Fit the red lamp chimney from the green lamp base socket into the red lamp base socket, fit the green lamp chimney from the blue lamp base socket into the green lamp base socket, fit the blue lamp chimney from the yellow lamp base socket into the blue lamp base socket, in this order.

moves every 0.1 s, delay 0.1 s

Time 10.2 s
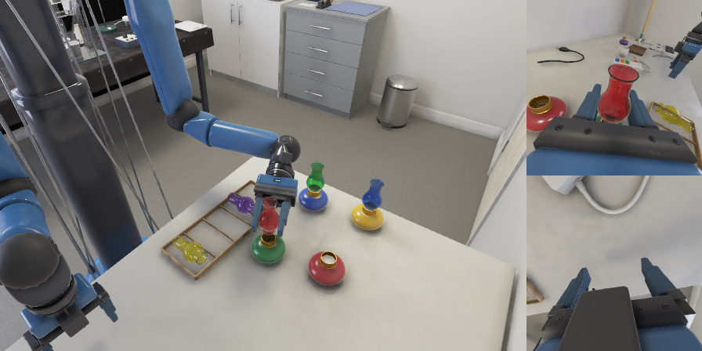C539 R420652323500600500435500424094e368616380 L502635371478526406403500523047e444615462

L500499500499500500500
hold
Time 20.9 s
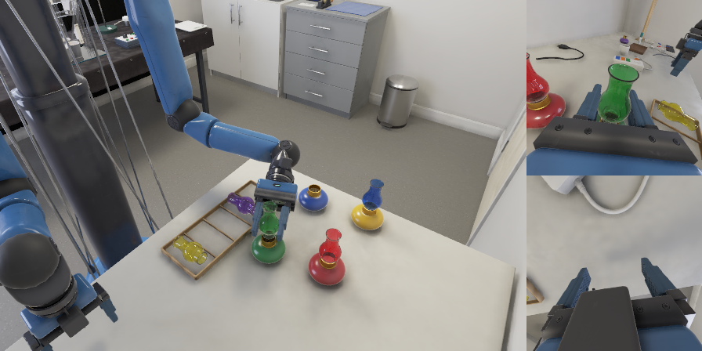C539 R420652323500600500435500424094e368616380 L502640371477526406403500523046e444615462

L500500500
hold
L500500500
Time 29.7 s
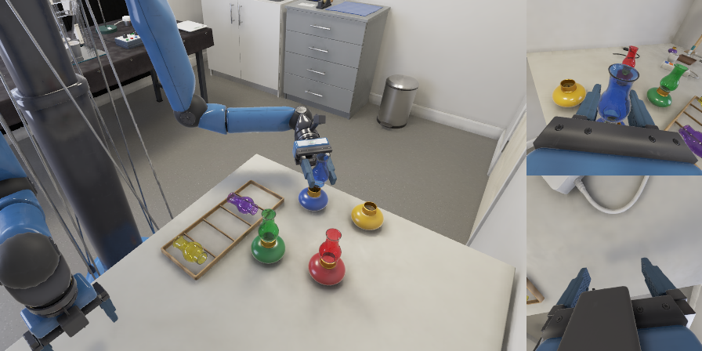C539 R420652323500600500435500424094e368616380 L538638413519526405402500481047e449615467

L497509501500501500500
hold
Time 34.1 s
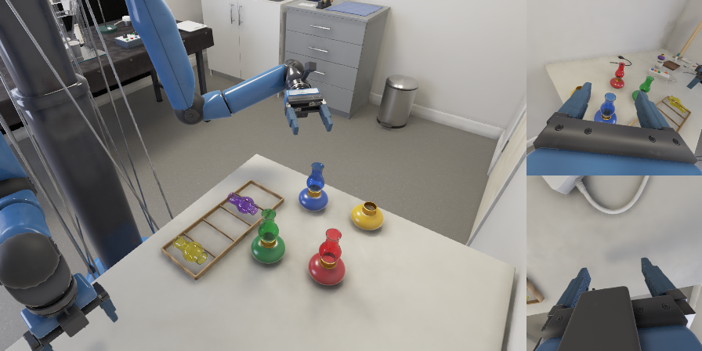C539 R420652323500600500435500424094e368616380 L533611435518525405402500482079e448615471

done
